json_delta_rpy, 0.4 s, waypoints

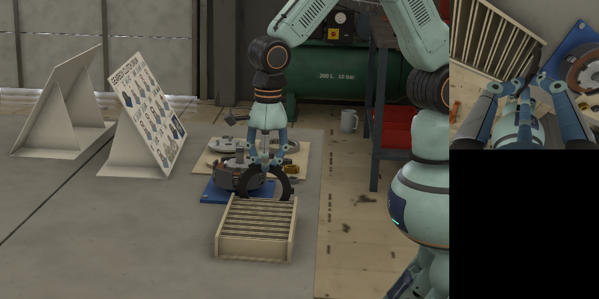R 399 144 120, 0 0 -100, -17 -98 0, 8, tips 0 -6 146, 12 10 148, -12 10 148. Base. Camera 548 1740 644, -3 -96 -29, -100 3 1

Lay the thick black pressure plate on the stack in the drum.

{"arm": {"position": {"x": 0.8, "y": -9.3, "z": 124.8}, "rotation": {"roll": 3.3, "pitch": -1.9, "yaw": -1.2}, "grip": 0.09, "thumb": {"thumb_x": 0.0, "thumb_y": 23.0, "thumb_z": -15.2}, "index": {"index_x": -5.4, "index_y": -20.0, "index_z": -8.4}, "middle": {"middle_x": 5.8, "middle_y": -20.5, "middle_z": -8.4}}, "base": {"forward": 0.0, "left": -0.1, "turn_left": 0.0}}
